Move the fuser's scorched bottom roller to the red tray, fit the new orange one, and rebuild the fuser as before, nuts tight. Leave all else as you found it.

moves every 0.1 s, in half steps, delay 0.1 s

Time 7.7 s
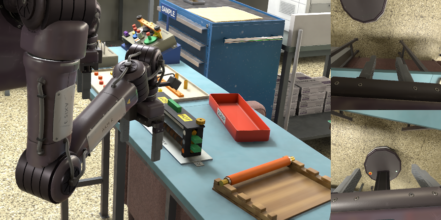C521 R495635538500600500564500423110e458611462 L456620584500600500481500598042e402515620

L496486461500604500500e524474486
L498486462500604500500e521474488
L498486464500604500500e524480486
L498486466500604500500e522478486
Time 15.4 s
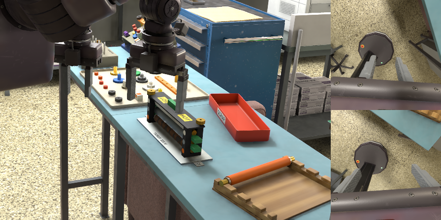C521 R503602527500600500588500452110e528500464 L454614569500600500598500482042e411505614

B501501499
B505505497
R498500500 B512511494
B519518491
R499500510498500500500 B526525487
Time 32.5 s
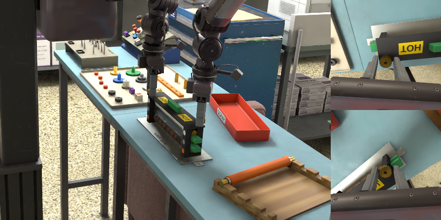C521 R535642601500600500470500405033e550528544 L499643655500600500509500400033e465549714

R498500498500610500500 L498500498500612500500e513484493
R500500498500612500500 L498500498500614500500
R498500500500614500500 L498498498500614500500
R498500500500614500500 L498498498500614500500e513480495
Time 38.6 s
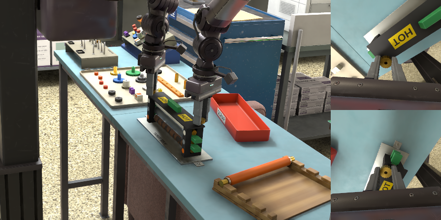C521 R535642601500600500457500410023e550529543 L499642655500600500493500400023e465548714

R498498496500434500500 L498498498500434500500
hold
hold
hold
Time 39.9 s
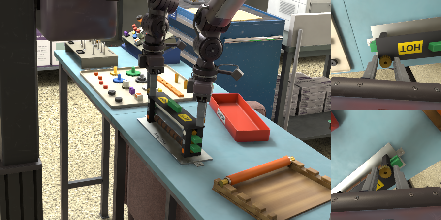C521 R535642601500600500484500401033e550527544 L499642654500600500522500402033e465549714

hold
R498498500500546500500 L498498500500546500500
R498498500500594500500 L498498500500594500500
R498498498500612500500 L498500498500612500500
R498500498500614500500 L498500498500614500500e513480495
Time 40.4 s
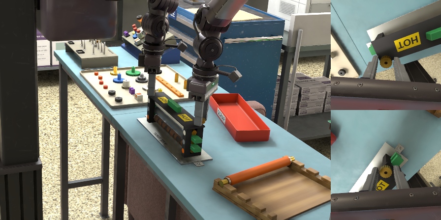C521 R535642601500600500442500418033e550531541 L499642655500600500477500403033e466547714

R498500498500612500500 L498498498500614500500
R498498500498612498500 L498498498500614500500
R498498500498612500500 L498498500500612500500e510480497
R498500500500612500500 L498500500500612500500
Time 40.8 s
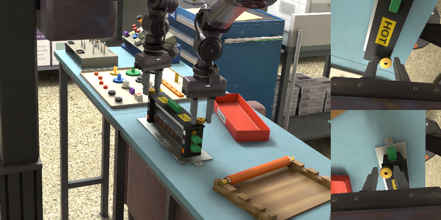C521 R535642601500600499400500490033e550537539 L499642654499600500411500455033e468543713

R498500498500614498500e499518492 L498498500500612500500
R496498500500614498500 L498498498500614500500e513476495
R496498500500612500500 L496500500500614500500
R498500500500612500500 L498500500500612500500
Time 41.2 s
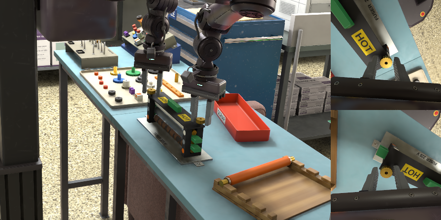C521 R535642601500600500428500569033e550541537 L499642654500600500408499538033e470538712

R498500498500614500500 L498498500500612500500e513478493
R498498500500614500500 L498498500498614500500
R498498500500612498500 L498498500500614500500
R498498500500612498500e498514498 L498498500500612500500e515474490
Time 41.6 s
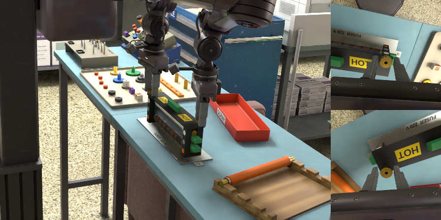C521 R535642601500600500506500600033e549546534 L499642655500600500469500595033e472533711

R498498500500612500500e500502500 L498498498500612500500e509482493
R498500498500612500500e502496504 L498498500500614500500e502496498
R498500500500612500500 L496500500500614500500
R496498500500612500500e500500502 L498500500498612500500e496504502
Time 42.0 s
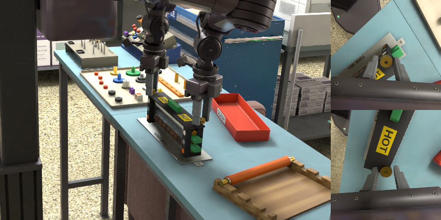C521 R535642601500600500579500562033e549547534 L499642654500600501552500585033e474531709

R498498498500614500500e502492502 L498498498500614500500
R498498500500614500500 L498500500500614500500e502506498
R498500500500612500500e502498504 L498500500500612500500
R498500500500612500500e502496504 L498498500500612500500
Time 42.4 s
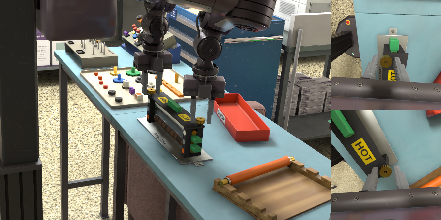C521 R535642601500600500598500480033e549546534 L499642654500600500599500516033e474531709

R498498500500612500500 L498498500500614500500e509482491
R498498498500606500467 L496500500500606500467
R498500498500566500500 L498498500500564500500
L498498498500522500500
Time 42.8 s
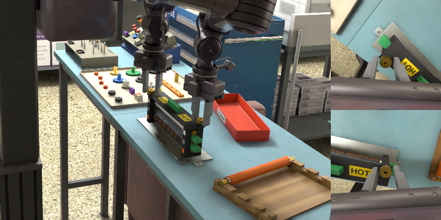C521 R535642601500600500555500416033e548548533 L499642654500600500581500441033e475527708

hold
R498498502500500500500
R498498498
L500498500500500500500
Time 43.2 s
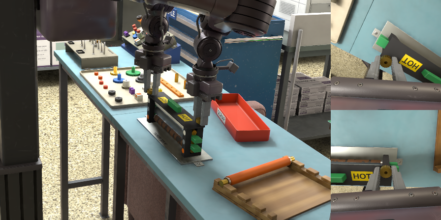C521 R535642601500600500552500414023e548549533 L499642654500600500579500438023e476527707

hold
hold
hold
R498498498500452500500e503486506 L500498500500452500500
R498498498500406500500 L500498500500404500500
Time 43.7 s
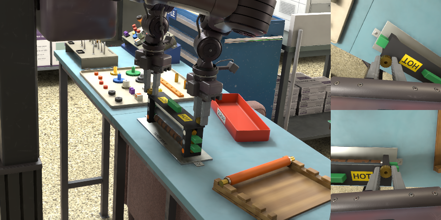C521 R535642601500600500563500423023e548547534 L499642654500600500586500450023e475528708

R498498498500388500500 L500498500500388500500
R498498498500388500500e505478509 L498498500500386500500
R498498498500388500500 L498498500500386500500
R498498498500386500500 L498498500500386500500
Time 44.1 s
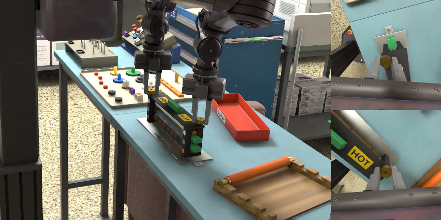C521 R535642601500600500599500486023e549544535 L499642654500600500597500522023e473532710

R498498498500386500500 L498498500500386500500e493516507
R498498498500388500500e503480510 L498498500502388500500
R498498498500388500500 L498498500502388500500
R498498498500388500500e502474516 L498498500500388500500
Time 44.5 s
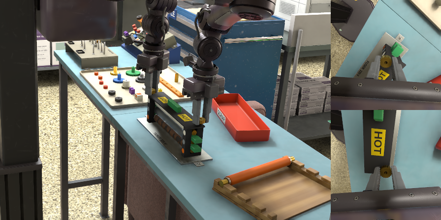C521 R535642601500600500568500573023e550539537 L499642654500600500537500593023e470538712

R498498498500386500500 L498498498500388500500
R498498498500386500500 L498498498502386500500
R498498498500388500500 L496498498500386500500
R496498498500388500500e502476520 L496498498500388500500
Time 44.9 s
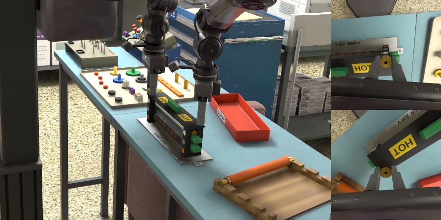C521 R535642601500600500488500599023e550534540 L499642655500600500453500588023e467543714

R496498498500388500500 L498498498502388500500
R496498498500388500500e501486514 L498498498500386500500
R498498498500386500500e499496506 L498498498500386500500
R498498498500386500500 L498498498502388500500e506500499
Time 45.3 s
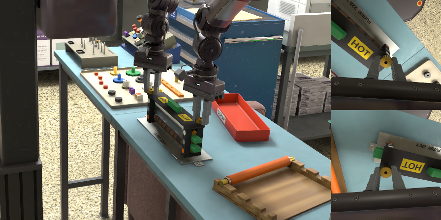C521 R535642601500600500417500556023e550531542 L499642655500600500403500522023e465547714

R498498498500388500500e500502502 L498498498500388500500e506490499
R498498498500388500500e500506498 L498498498500388500500
R498498498500388500500e500508500 L498498496502388500500e508494497
R498498498498388500500 L498498498500386500500
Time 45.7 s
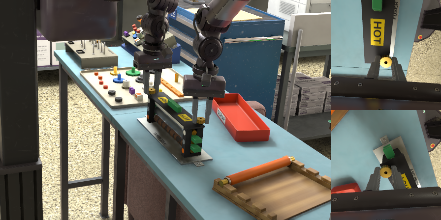C521 R535642601500600500403500474023e550531542 L499642655500600500419500441023e466546714

R498498498500386500500e500502502 L498498498500386500500e498506500
R498498498500386500500 L500498498500388500500e507496495
R498498498500388500500 L500498498500388500500e504494498
R498498498500396500510 L500498498500394500510
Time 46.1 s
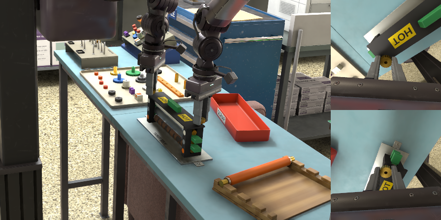C521 R535642601500600500456500410023e550528543 L499642655500600500492500400023e466546714

R498498498500434500500 L500498498500434500500
R498498498500476500500 L500498498500476500500
hold
hold
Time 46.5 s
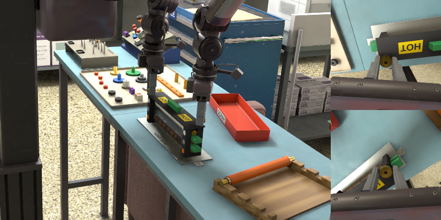C521 R535642601500600500485500401033e550526545 L499642654500600500522500402033e466547714

hold
L496500500
hold
hold
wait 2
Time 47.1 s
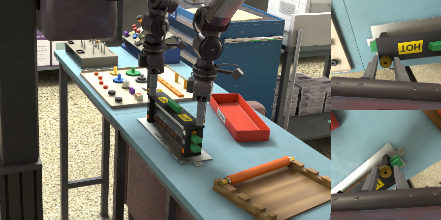C521 R535642601500600500484500401033e550526545 L499642654500600500521500402033e465547714

R498498498500548500500 L498498498500548500500e508488497
R498498498500596500500 L498498500500596500500
R498500500500612500500 L498498498500612500500
R498500500500612498500 L498500498500612500500e513480495
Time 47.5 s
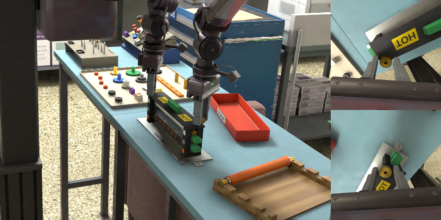C521 R535642601499600500433499425033e550531542 L499642654499600500465500406033e467545714

R498498498500612498500 L498500500500614500500
R498498498500612500500 L498498500500614500500
R498500500500612500500 L498498500500612500500e511480495
R498500500500612500500 L498498498500612498500
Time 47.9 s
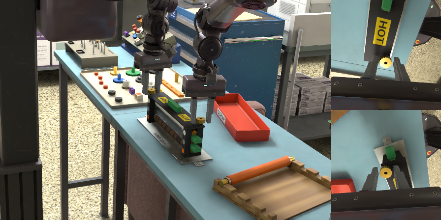C521 R535642601500600500400500501033e550536539 L499642654499600500406500465033e469540713

R498498500500614500500 L498500500500614500500e513476495
R498498500500612500500 L498500500500614500500
R498500498500612500500 L498498500500614500500
R498500498500612498500e498516496 L498498498500612500500e513476493
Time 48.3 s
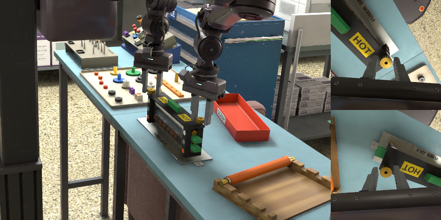C521 R535642601499600500428500569033e550540536 L499642654500600500408500540033e471537712

R498498500500614498500 L498498498500612500500
R496498500500612500500 L498498500500612500500
R496500500500612500500 L496500500500614500500e502490498
R498498500500612500500 L498498500500614500500
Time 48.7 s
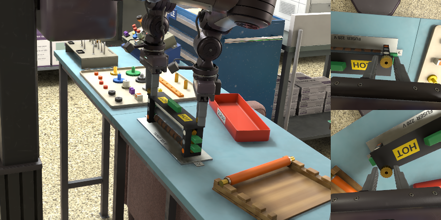C521 R535642601500600500516500599033e549546534 L499642654500600500481500598033e473531710

R498498500500612500500e502498504 L498498500500612500500e502498500
R498500498500614500500e503492506 L498498500500612500500e500506504
R498498500500614500500 L498500500500614500500
R498498500500612500500e502498504 L498500500500614500500e502504502
